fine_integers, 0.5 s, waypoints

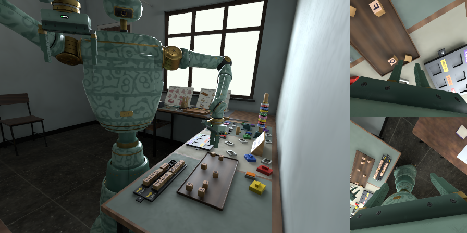R 385 -147 469, 0 0 -100, 0 -100 0, 110. L 208 455 76, -1 0 -100, -100 -5 1, 31. Base. Camera 965 6 437, -93 27 -24, 27 96 4
38474,-14691,46930,31408,-20,-68,11000,20837,45549,7632,22744,-21576,-76,3097,0,0,0

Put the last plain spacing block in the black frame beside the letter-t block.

38479,-14710,46926,31409,-21,-68,11000,20974,45658,2713,22634,-21773,-187,3097,-4,-4,0
